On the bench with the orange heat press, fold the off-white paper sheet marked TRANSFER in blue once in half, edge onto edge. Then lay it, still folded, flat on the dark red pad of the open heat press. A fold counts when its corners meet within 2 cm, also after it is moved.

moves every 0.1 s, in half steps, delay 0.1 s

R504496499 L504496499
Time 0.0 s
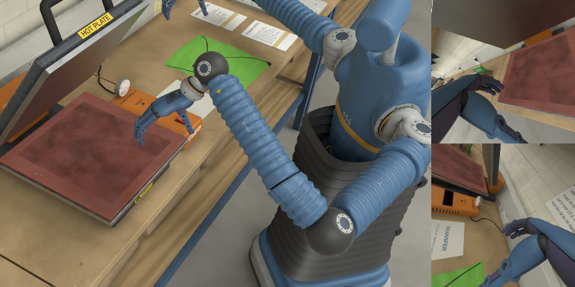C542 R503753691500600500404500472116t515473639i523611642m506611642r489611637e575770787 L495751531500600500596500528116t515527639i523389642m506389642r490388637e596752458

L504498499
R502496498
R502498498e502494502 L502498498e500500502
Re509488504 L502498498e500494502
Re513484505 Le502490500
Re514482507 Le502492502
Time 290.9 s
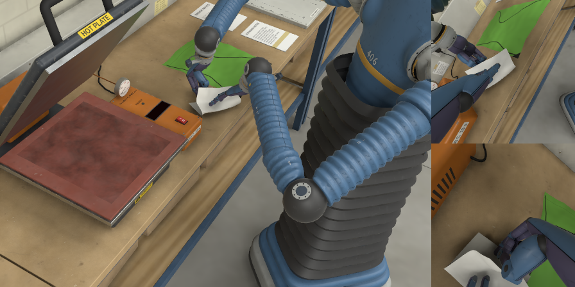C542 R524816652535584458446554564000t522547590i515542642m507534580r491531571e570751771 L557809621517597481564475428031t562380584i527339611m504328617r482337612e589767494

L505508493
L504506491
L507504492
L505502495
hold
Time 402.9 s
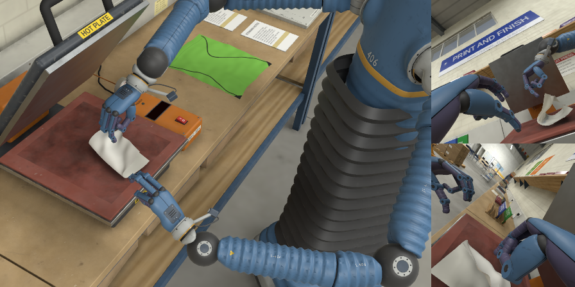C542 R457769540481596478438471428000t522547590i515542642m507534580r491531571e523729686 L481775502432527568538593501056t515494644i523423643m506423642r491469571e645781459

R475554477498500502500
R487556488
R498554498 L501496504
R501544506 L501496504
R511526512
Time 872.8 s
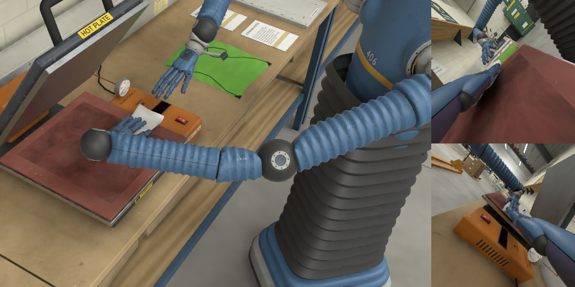C542 R502798633484595473452469418031t562620584i527661611m504672617r481663612e563714774 L465803558508596526470527409032t562380584i527339611m505328618r481337612e571756519

L505500476496492501500
L506500478496490501500
L506502478496490501500
L506502478494490501500m500508507
L508502478494492501500m499507507
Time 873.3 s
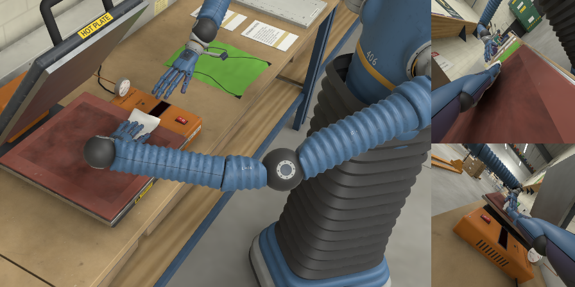C542 R502798633484595473452469418031t562620584i527661611m504672617r481663612e563714774 L465803552505596527478527406031t562380584i527339611m505329618r481337612e575759512

L508502478496492501500
L505502476496490501500
L503502477496490501500m500507508
L506500478496492501500
L506500478496492501500
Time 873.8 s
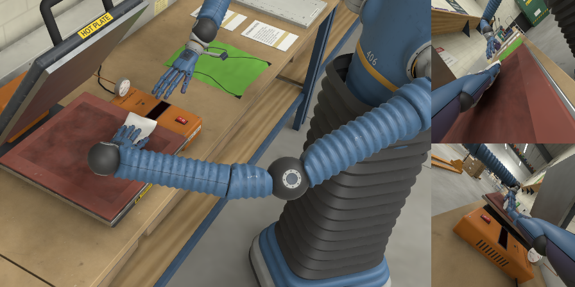C542 R502798633484595473452469418031t562620584i527661611m504672617r481663612e563714774 L466803548503596527485527405032t562380584i527339611m504328618r481337612e578761508

L505500476496490501500
L506502478496490501500
L506502478496492501500m500507507
L505502476496492501500
L506500478496492499500
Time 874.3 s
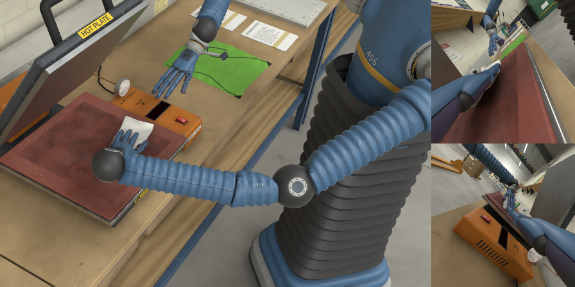C542 R502797633484595473452469418031t562620584i527661611m504672617r481663612e563714774 L466803542500596527492527404032t562380584i527339611m504328618r481337612e582763502

L505502487496494499500
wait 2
Lm500507507
L504500497
L504498497
L504496497
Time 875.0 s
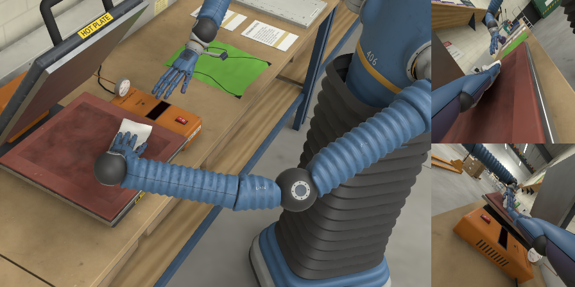C542 R502798633484595473451469418031t562620584i527661611m504672617r481663612e563714774 L467803540500596527495527404031t562380584i527339611m504329618r481337612e583764501

L502494498
L502492498m500505506
L504492499
L504490499m499503504
L504490499m499502502
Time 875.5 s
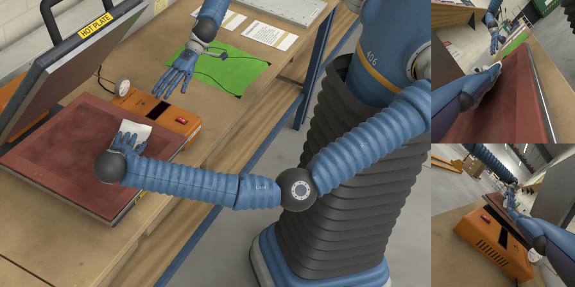C542 R502798633484595473451469418031t562620584i527661611m504672617r481663612e563714774 L467802540500597526495526404030t562380584i527339611m504331622r481337612e583763500

L502488498m500501501
L502486498m500499499
L502482500m500497496
L504482499m500496496
L504482497m500497496
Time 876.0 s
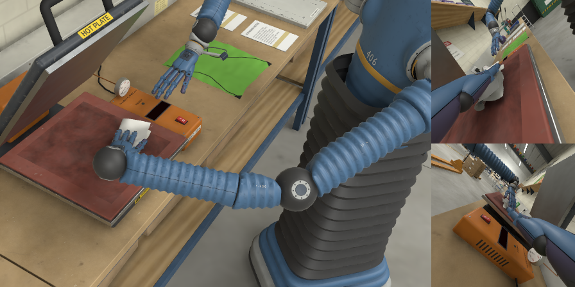C542 R502798633484595473451469418031t562620584i527661611m504672617r481663612e563714774 L467799540500597525495525403030t562380584i527339611m504330620r481337612e583762500

L504484497
L502484500
L502484500
L502482500
L504482497
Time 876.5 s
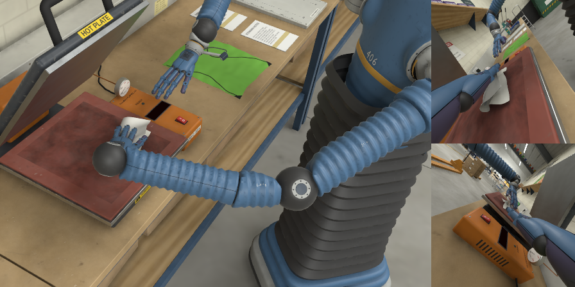C542 R502798633484595473451469418031t562620584i527661611m504672617r481663612e563714774 L466795540500597525495525403032t562380584i527339611m504328617r481337612e582761499

L504480497
L503476493
L502470491
L502466489
L501464485
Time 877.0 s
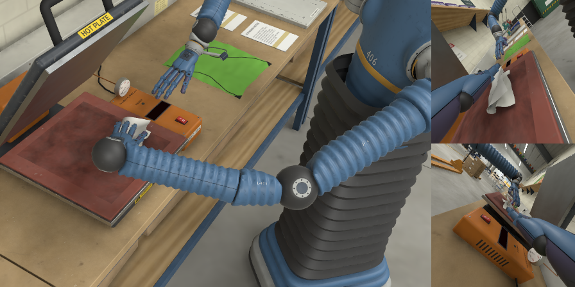C542 R502798633484595473451469418031t562620584i527661611m504672617r481663612e563714774 L466789538500597525495525403032t562380584i527339611m504328617r481337612e582758498

L506468468500494500500
L510474449500488500500
L512480430500482500500e521502471
R504496497 L513482424498480500500
L514486421498480500500
